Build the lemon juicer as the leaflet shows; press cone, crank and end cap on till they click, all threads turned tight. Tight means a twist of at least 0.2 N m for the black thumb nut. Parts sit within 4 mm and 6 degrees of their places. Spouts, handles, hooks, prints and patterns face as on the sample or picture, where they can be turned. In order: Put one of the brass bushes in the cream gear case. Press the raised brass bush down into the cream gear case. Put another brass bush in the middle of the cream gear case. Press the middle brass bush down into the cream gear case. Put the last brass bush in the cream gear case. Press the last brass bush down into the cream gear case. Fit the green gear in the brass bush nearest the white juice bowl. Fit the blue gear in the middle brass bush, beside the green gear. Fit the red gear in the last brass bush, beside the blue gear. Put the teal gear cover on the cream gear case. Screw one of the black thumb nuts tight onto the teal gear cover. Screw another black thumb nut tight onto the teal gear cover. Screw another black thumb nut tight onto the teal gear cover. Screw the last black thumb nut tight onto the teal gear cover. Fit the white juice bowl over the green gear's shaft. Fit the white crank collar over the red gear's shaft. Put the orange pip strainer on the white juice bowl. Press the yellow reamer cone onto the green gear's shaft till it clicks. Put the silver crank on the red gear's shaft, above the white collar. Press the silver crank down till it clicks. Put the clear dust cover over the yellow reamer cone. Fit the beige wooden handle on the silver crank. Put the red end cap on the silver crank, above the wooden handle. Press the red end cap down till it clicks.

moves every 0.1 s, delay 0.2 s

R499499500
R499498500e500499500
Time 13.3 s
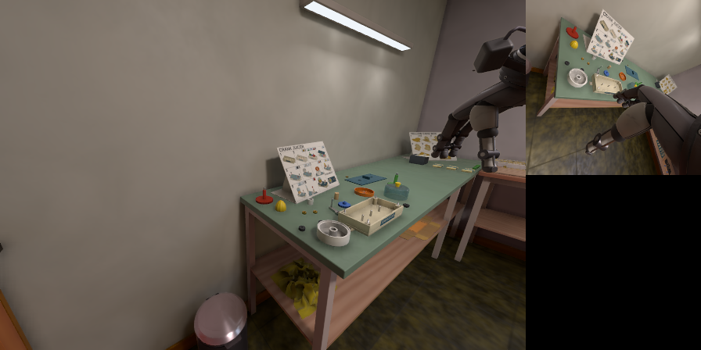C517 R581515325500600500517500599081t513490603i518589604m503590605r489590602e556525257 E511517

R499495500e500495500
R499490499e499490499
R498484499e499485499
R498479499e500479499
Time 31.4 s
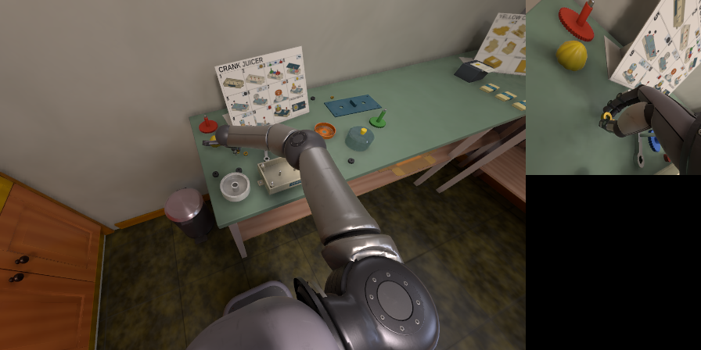C555 R477647385499600500523500597011t513526605i520548605m505551605r491535548e530574321 E478555

R547474468500515500500
R547476467500515499500
R548481467499515499500e546485490
R549489466499515499500e546493488
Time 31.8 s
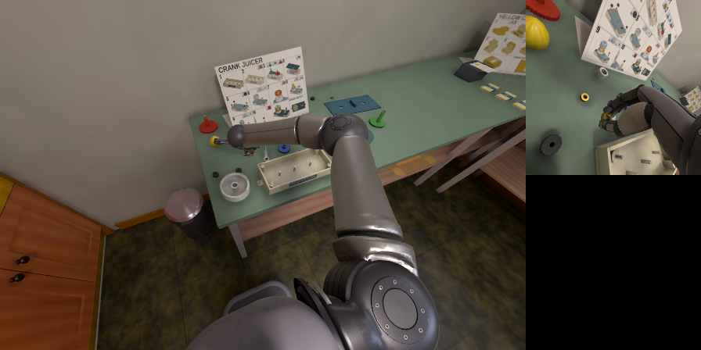C555 R493639374499600501540499592011t513525605i520548605m505551605r491536547e547565321 E478555

R548502468499514500500e541500488
R545513469500514500500e534505489
R538517474500512500500
R529516479500509499500
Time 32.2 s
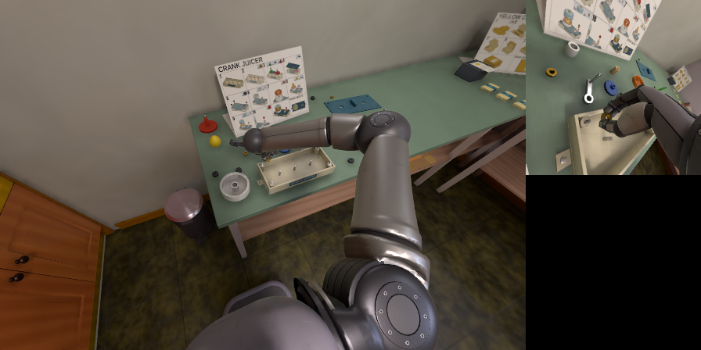C555 R510638364499600501555500584011t512525605i519548605m505551605r491536547e561563317 E478555

R517509487499506499500
hold
hold
hold
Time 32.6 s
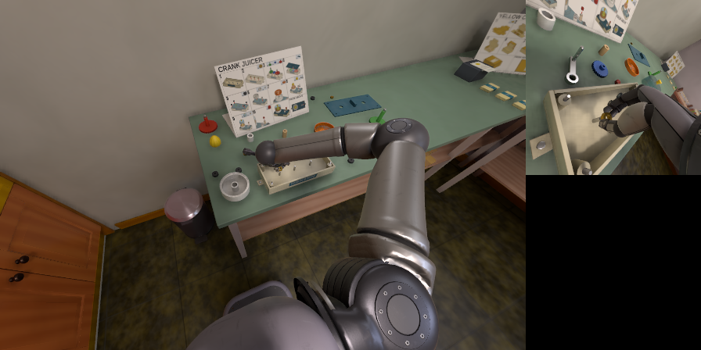C555 R518642359500600500562500579011t512525605i519548605m505551605r491536547e566564315 E478555

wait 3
R499500500
hold
hold
Rt501515495i499494498m500492496
hold
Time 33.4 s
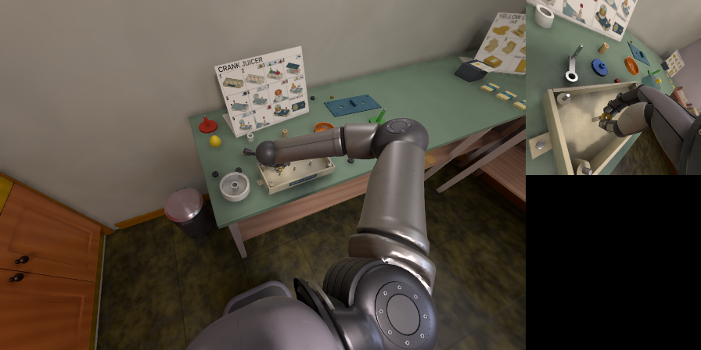C555 R518642359500600500562500579011t512525605i519548605m505551605r491536547e566565315 E478555

hold
R500500500
R500501500
R500503501
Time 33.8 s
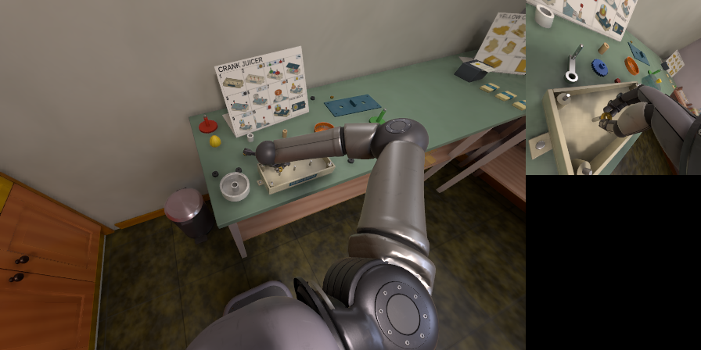C555 R518642359500600500562500579011t512526605i520548605m506551605r491536547e566565315 E478555

R499504501
R499505501
R499505500
R500505500
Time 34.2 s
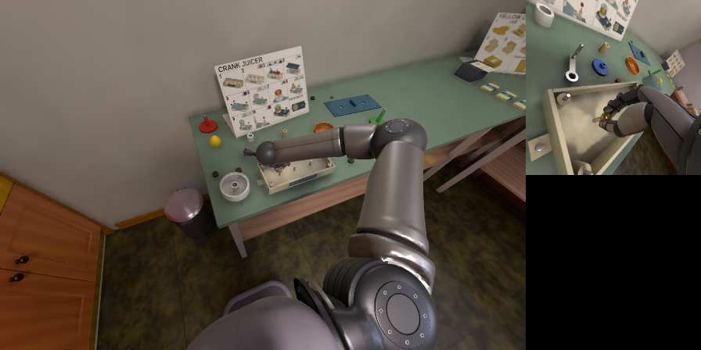C555 R518643359500600500562500579011t512526605i520548605m506551605r491536547e566565315 E478555

R500504499
R500503499
R499502499
hold
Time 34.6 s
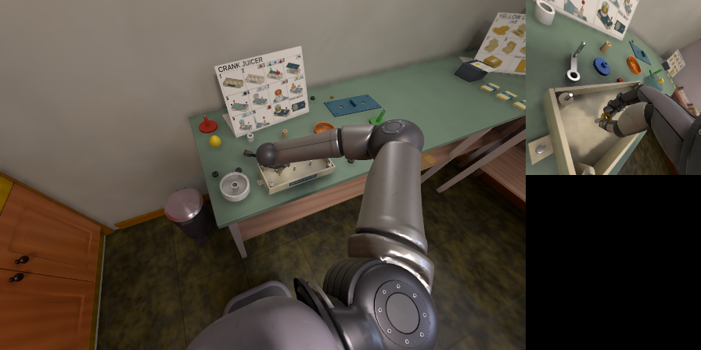C555 R518645360500600500562500579011t512526605i520548605m506551605r491536547e565566316 E478555

hold
Rt501511497i499496499m499494498
Rt500504499i500498499m500498499
Rt500499500i500501500m500501500
Rt500498500i500502500m500502500
Rt500497500i500503500m500503500
Rt500496500i500504500m500504500
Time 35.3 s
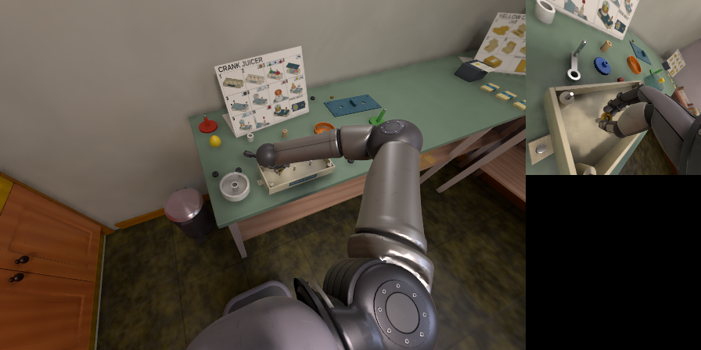C555 R518646360500600500562500579015t512524605i520550605m506552605r491536547e565566316 E478555

Ri500504500
Rt500499500i500505500r500499504
Rt500501500
Rr500499504
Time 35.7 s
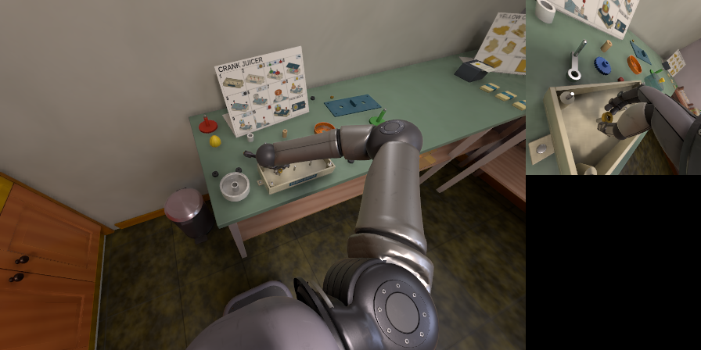C555 R518646360500600500562500579023t512520605i520554605m506556605r491535548e565566316 E478555

R500498499r500499505
R500496498
R500494497r500500503
R499493496
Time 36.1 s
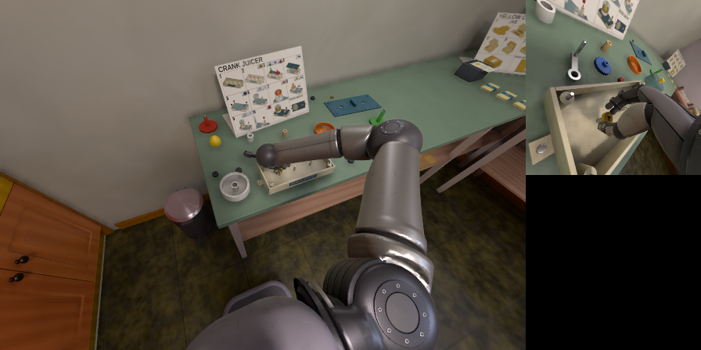C555 R518646360500600500562500579023t512521605i520557605m506556605r491534554e565566316 E478555

R499493496r500500501
hold
R500496499
hold
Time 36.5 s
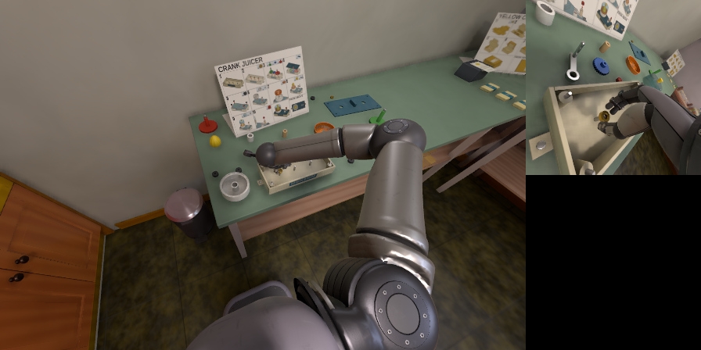C555 R518644359500600500562500579023t512521605i520557605m506556605r491534555e566565315 E478555

hold
hold
Rt500505500i500496500m500495500
Rt500506500i500495500
R499499499t500506500i500495500m500494500
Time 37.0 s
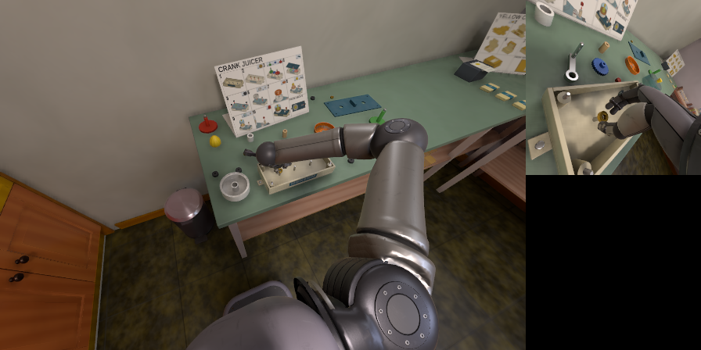C555 R518643359500600500562500579021t512522605i520556605m506555605r491534555e566565315 E478555

Rt500506500i500495500m500495500
Rt500502499i500499499m499499499
Rt501507498i499496499m499496499r500500499
Rt500503499i500499499m500498499r501500500
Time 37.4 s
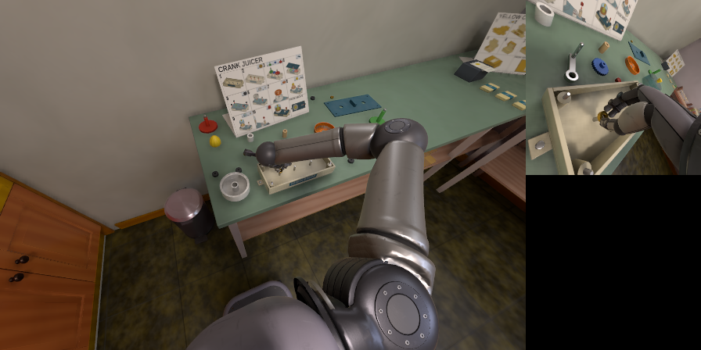C555 R518643359500600500562500579008t512530604i520550605m505549605r491534555e566565315 E478555

Rt501507498i500496499m500496499r500500499
Rt501510497i499495499m500495498r500500497
Rt501510496i499495499
hold
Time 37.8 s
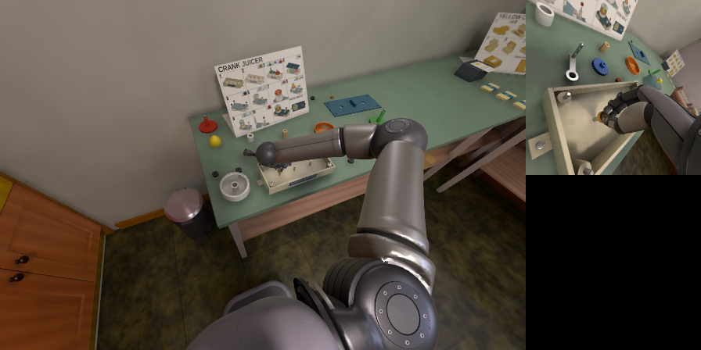C555 R518643359500600500562500579000t513537602i519546604m505545604r492534554e566565315 E478555

Rt499494502i501503501m500502501r500500503
Rt500496502i500502501m500501501r500500502
Ri500501500r500501500
R499500499t500496501i500500501m500502501r500500501
R499504499
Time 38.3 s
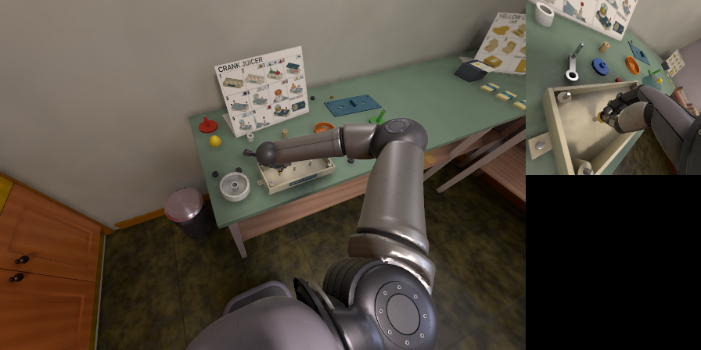C555 R518643359500600500562500579000t513534603i519548605m505545604r492534554e566565315 E478555

R499508499
R500512499
R500515499t500499501
R500518499i500500499
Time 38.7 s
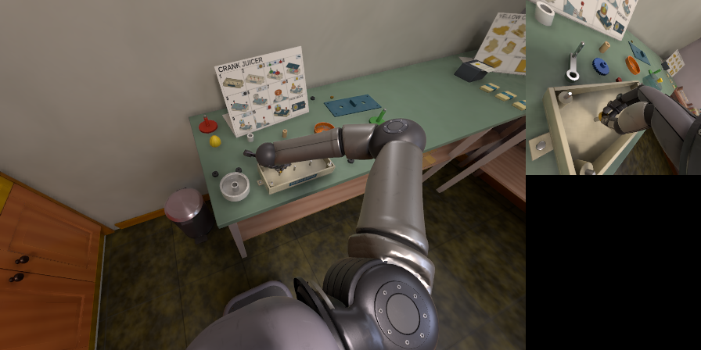C555 R518645359500600501562500579003t513532604i520548606m505547605r492534555e565565316 E478555

R500519499m500501501
R499518499
R499515499i501500500m500502501
R499511499
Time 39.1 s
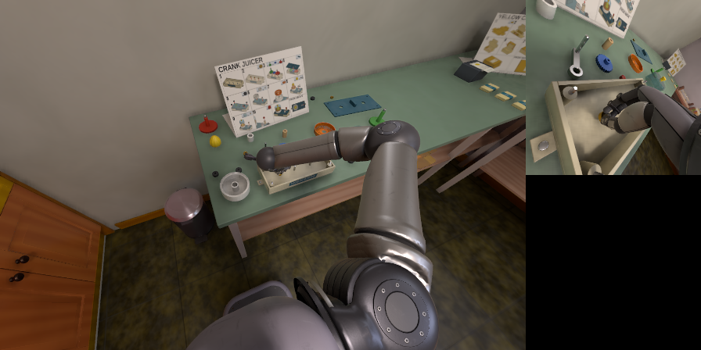C555 R518649359500600501562500579004t513531605i520547605m505547605r492534555e564567317 E478555

hold
Rm501503502
hold
Ri500502501
Rt500497499i501507501m501508502
R499506499t500487499i501517501m501519502
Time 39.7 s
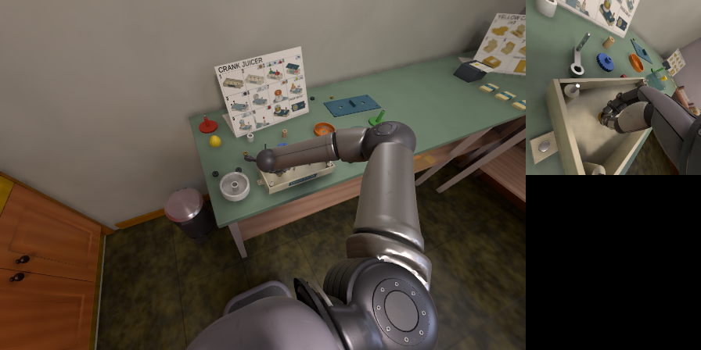C555 R518650360500600501562499578003t513530605i520546604m505546604r492534555e563568317 E478555

R499503499t500484499i501520501m500522501
R500502500t500488500i501521502m500522502
R501500500t500497500i499505500m499513501
R500497499i499497500m500497500e503503499
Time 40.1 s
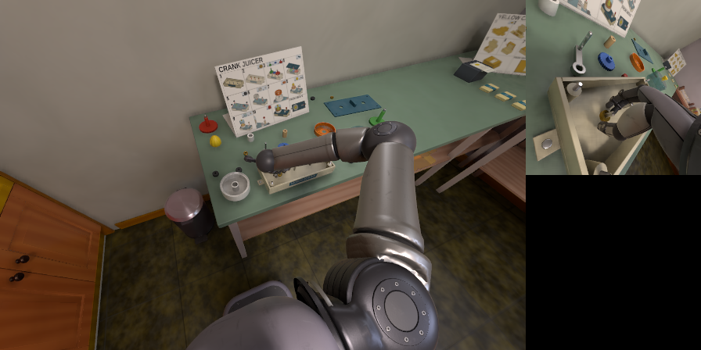C555 R518651359500600500562500579036t513517604i521565605m506566605r492534555e564567316 E478555

R498493499500499500500i499494500m500492500
R494486503500493500500i500496500
R489479508500487500500
R482473514501481500500
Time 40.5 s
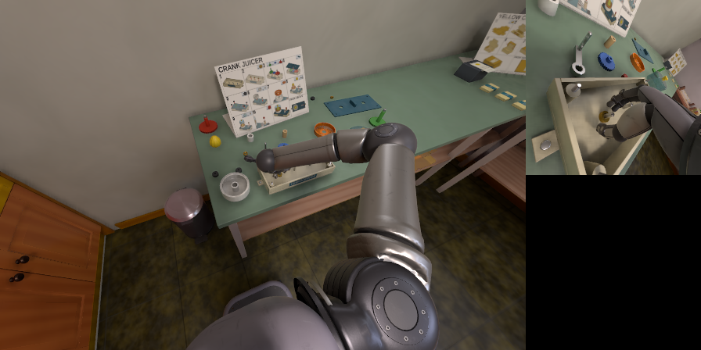C555 R518649359500600500560500580032t513517604i520561605m505562605r492534555e565568316 E478555

R477472517501479500500m500499500
R474473520500477500500
R473475521500477500500
R472481523500477500500
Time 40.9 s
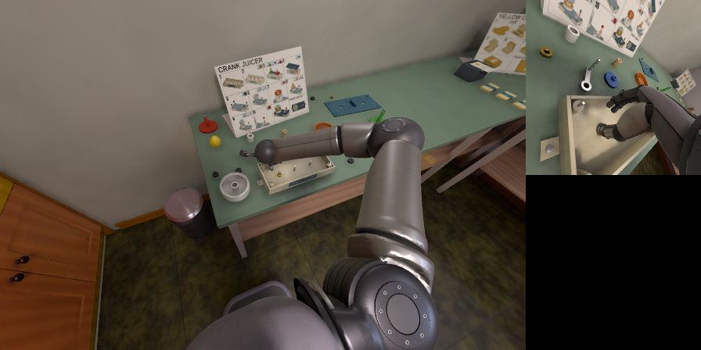C555 R511641365500600500540500592031t513518604i520561605m505561605r492534555e564563316 E478555

R471488524501477500500
R470500524500477500500
R470509524500478500500e480509508
R470515524500478500500e479514508
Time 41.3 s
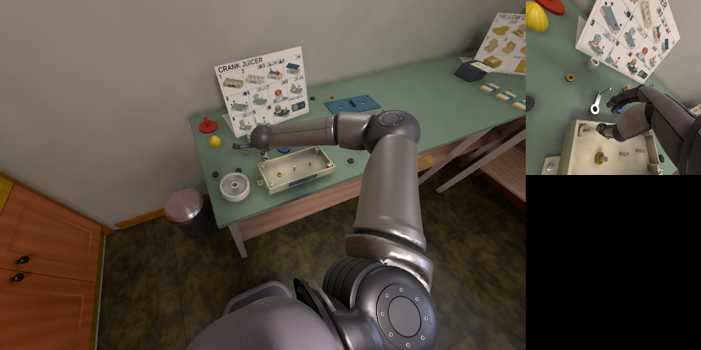C555 R501636373500600500513500599031t513518604i520561605m505561605r492534555e560561317 E478555

R470517524500477501500
R470517524501477501500
R471517523501477501500
R473516521501479500500
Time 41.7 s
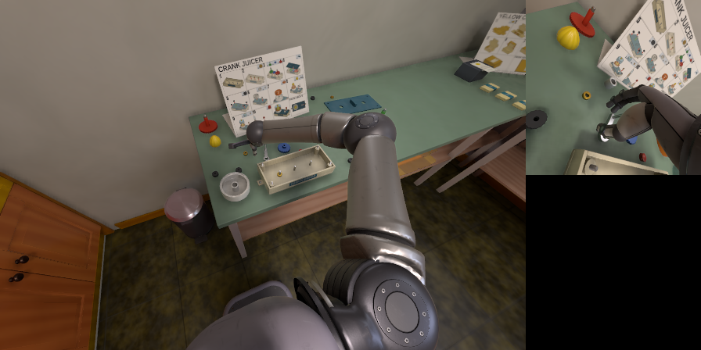C555 R491641381500600499486500599031t513518604i520561605m505561605r492534555e552566320 E478555

R476513519500482500500
R484508512500488500500
R491503506
R497500501501498500500
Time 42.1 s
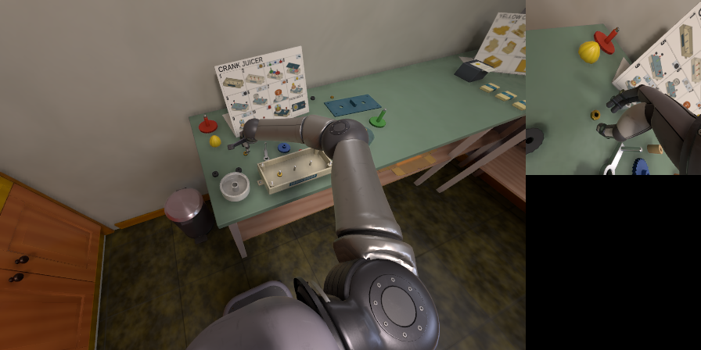C555 R482646388500600499464501593031t513518604i520561605m505561605r492534555e543571321 E478555

hold
hold
R500506498
R501513499
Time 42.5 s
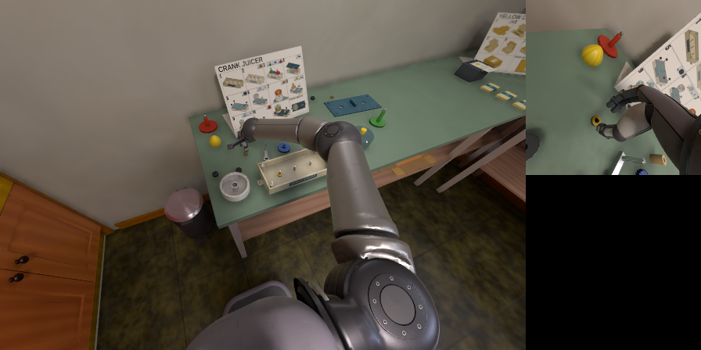C555 R481647389500600500463500593031t513518604i520561605m505561605r492534555e542572322 E478555

R501518499
R500517499
R499514498
R499510499
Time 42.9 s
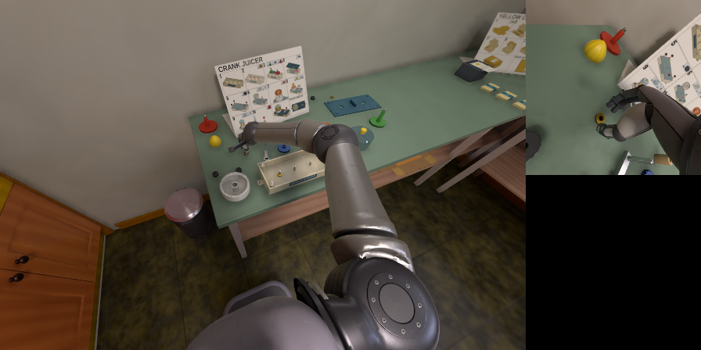C555 R482652389500600500463500593031t513518604i520561605m505561605r492534555e540574321 E478555

hold
R500502499
hold
hold
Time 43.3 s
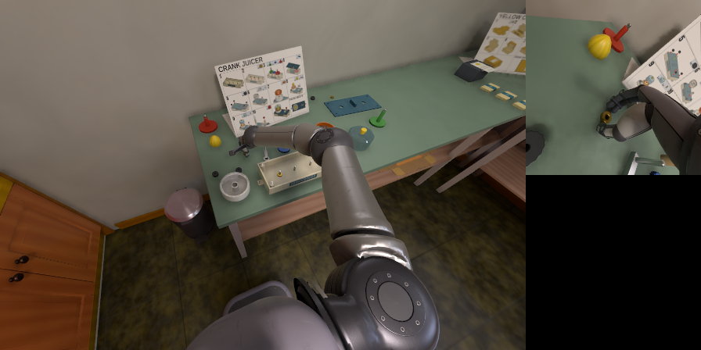C555 R482655389499600500463500593030t513518604i520561605m505560605r492534555e539576322 E478555

Rt500504500i500495500m500495500
hold
Ri500495500m500495500
Rt500504500i500494500m500495500
Ri500494500m500495500
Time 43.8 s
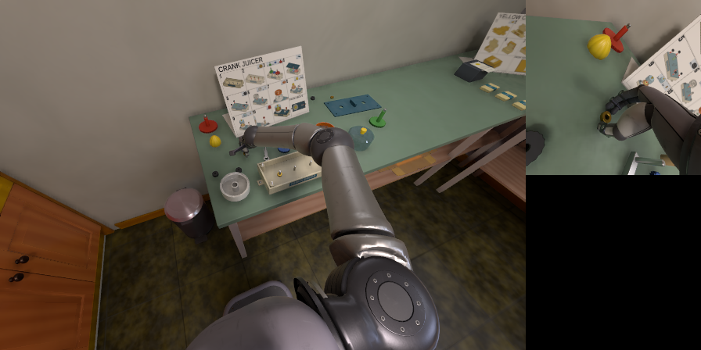C555 R482655389499600500463500593023t513521604i520557606m505556605r492534555e540576322 E478555

Rt500503500i500494500m500495500
Rt500503500i500493499m500495500
Rt500499500i500493499m500499499
Rt499500500i499496500m500499500
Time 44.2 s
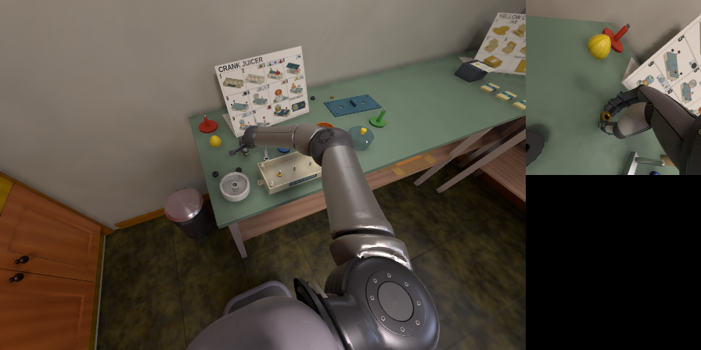C555 R482654389499600500463499593015t513523604i521551606m506551606r492534555e540576322 E478555

Rt500506499i499498499m500497499
Rt501513497i498496498m499495498r500500498
Rt502516495i499494497m499493497
Ri499494498r500500497
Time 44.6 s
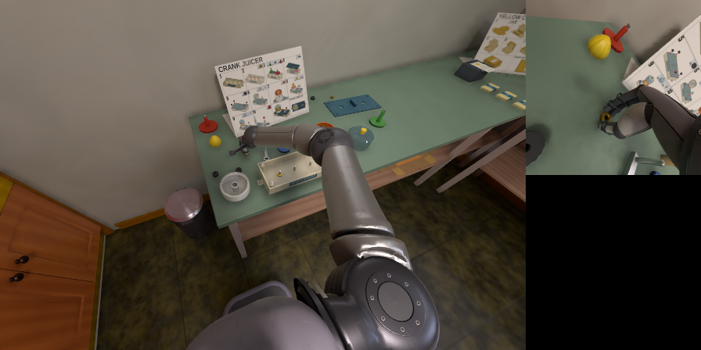C555 R482655389499600500463500593013t513524604i520549605m505550605r492534555e540576322 E478555

Ri499493498m500493497
Rr500500498
Rr500500498
hold
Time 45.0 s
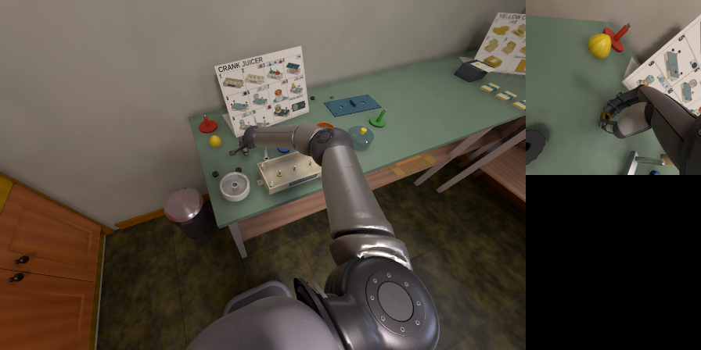C555 R482655389500600500463500593011t513525604i520549605m505550605r492534551e540576322 E478555

Rr500500498
R501496498500497500500
R505488496500491500500r500501498
R511481493500485500500e525492499
R516479491500480500500e533493496
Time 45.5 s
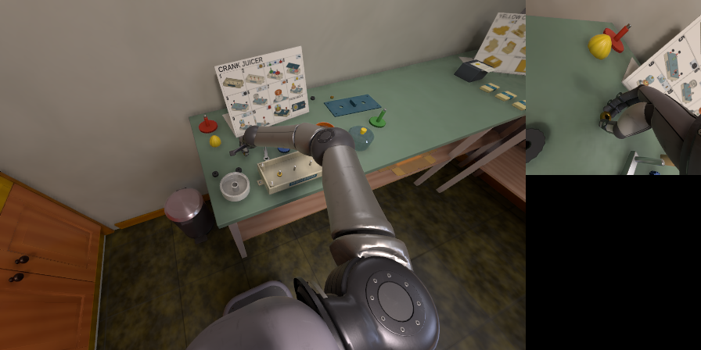C555 R483654389500600500459500591011t513525604i521549606m505550605r492534549e541575321 E478555

R520482489500477500500t501513496r500501499
R521485488500476500500
R522487488500475500500
R522488488500475500500
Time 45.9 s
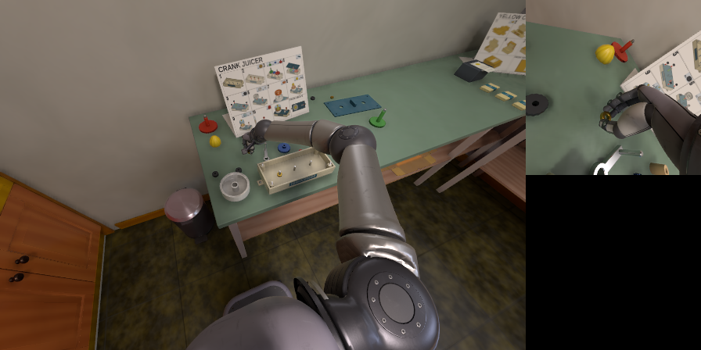C555 R489648386500600500438500578011t513525604i521549606m505550605r492536548e552573320 E478555

R523489488500475500500
R523488488500476500500
R522488487500476500500
R522488487500476500500
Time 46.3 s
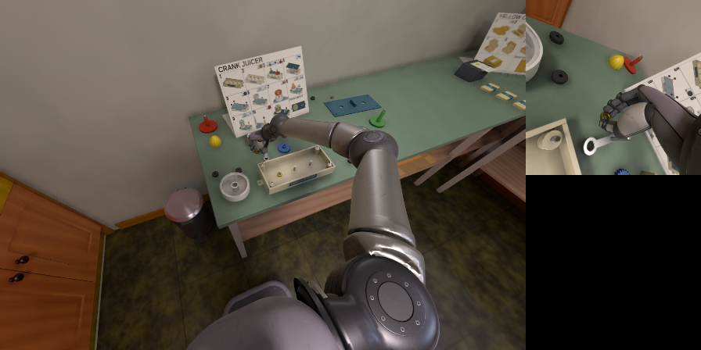C555 R497644382500600500418500557011t513525604i521549606m505550605r492536548e562575317 E478555

R522489487500475500500
R523489488501475500500
R523490488501476500500
R524493488500476500500
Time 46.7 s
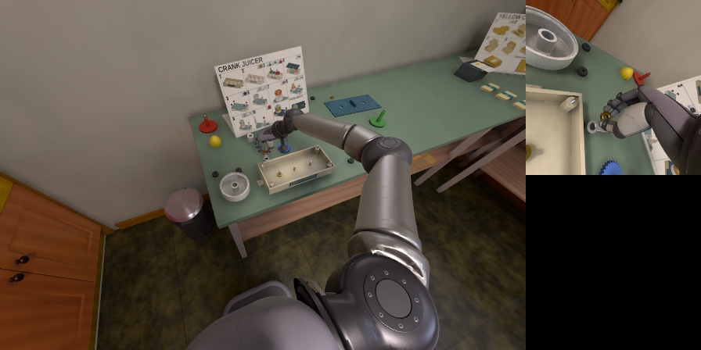C555 R506640378499600500404500528011t513525604i521549606m505550605r492536548e568577314 E478555

R524495488500476500500
R524498487500476500500e504506498
R524500487500476499500e502506499
R524501487500476499500e501506499
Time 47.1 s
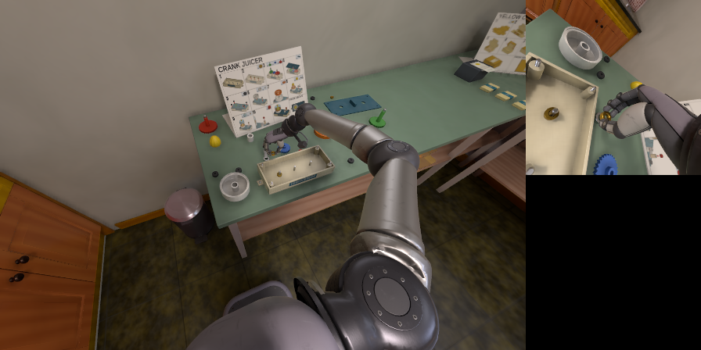C555 R513639374499600500400499503011t513525604i521549606m505550605r492536548e571578313 E478555

R524503487500476500500
R523504488500476500500
R524505488500476500500
R523505488500476500500
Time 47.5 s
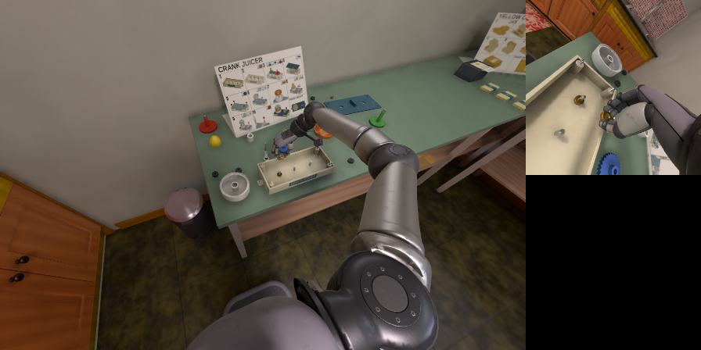C555 R522640370500600500403499475011t513525604i521549606m505550605r492536548e571580313 E478555

R523505487500476500500
R523505487500477500500
R519504490500481499500
R511502494t500513496i498492497r500501499
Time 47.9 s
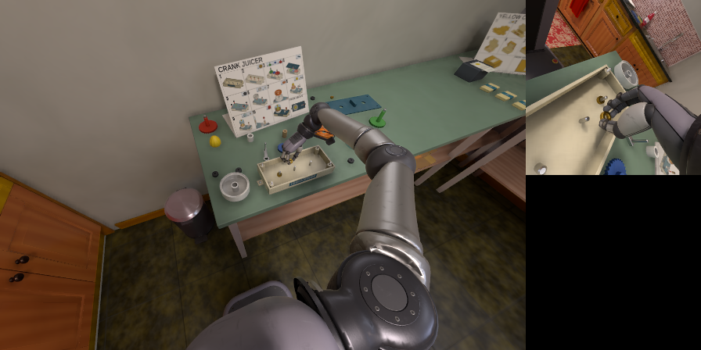C555 R530642366499600500415499448011t513525604i521549606m505550605r492536548e570580313 E478555

R503500497500495499500
hold
hold
hold
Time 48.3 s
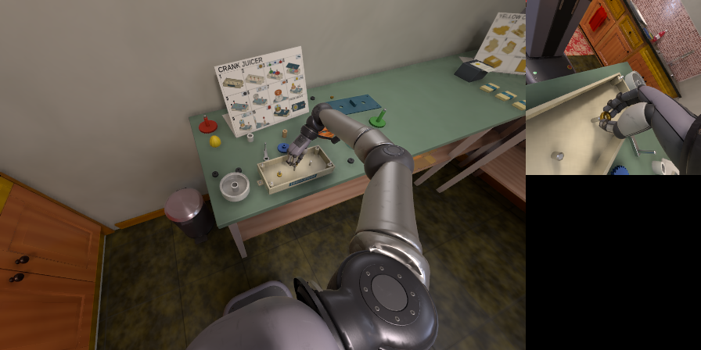C555 R533643365500600500420500440011t512525604i520549605m505550605r492537547e569580313 E478555

R500500499
R500503499
R500505498
R499506498
R499506498
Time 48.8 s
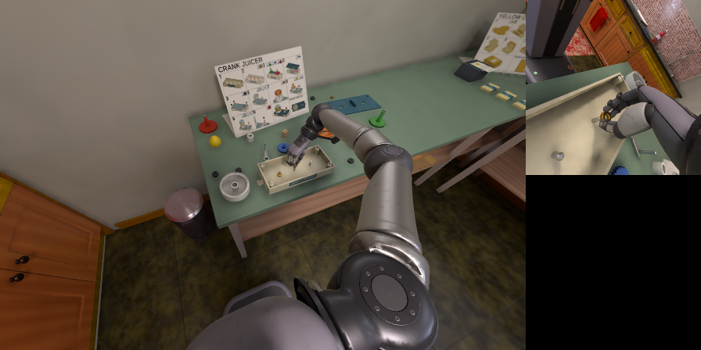C555 R533644365500600500420500440011t512525604i520549605m505550605r492537547e569581313 E478555

R499506499
R500505499
hold
hold
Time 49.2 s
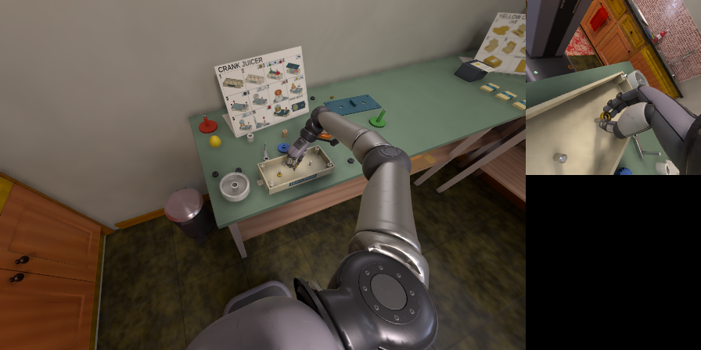C555 R533646365500600500420500440011t512525604i520549605m505550605r492537547e569582313 E478555

Rt501510497i498494498m500495498
Rt500503499i499498499m500498499
Rt500499500i500501500m500501500
Rt500498500i500502500m500502500
Rt500497500i500503500m500503500
Rt500497500i500503500m500503500
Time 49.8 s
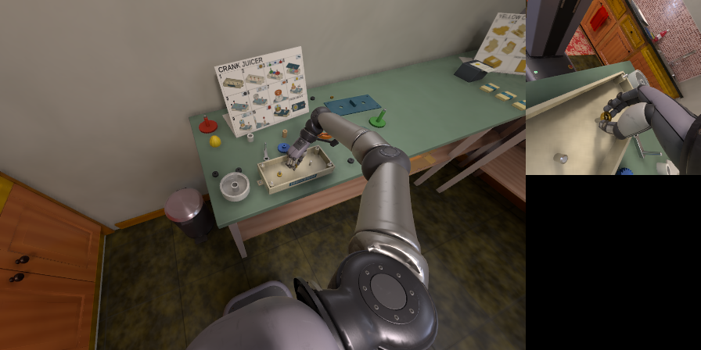C555 R533646365500600500420500440015t512523604i520550605m505551605r492537547e569582314 E478555

R499499499t500499500i500503500m500503500
Rt500501500
Ri500504500m500502500r500498503
Ri500503500m500502500r500497505
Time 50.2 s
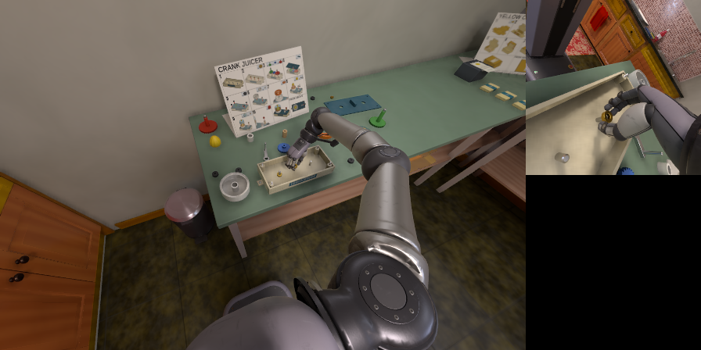C555 R533646365500600500420500440020t512522604i520554605m505555605r492537547e569582313 E478555

R499498499r500498506
R500496499r500499505
R500494500t501500501r500500504
R501493500
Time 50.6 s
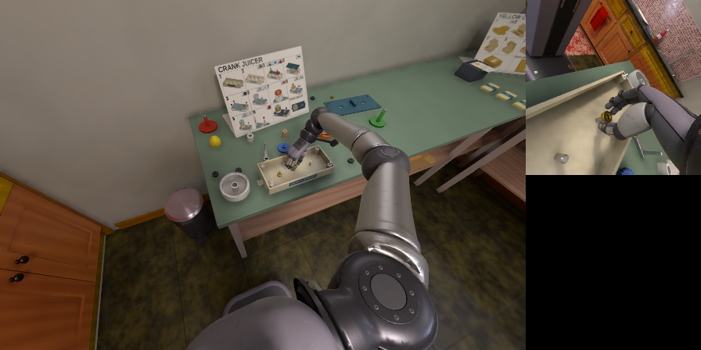C555 R533646365500600500420500440022t512522604i520557605m505557605r492534553e569582313 E478555

R501493500
hold
R500496499
R499498499
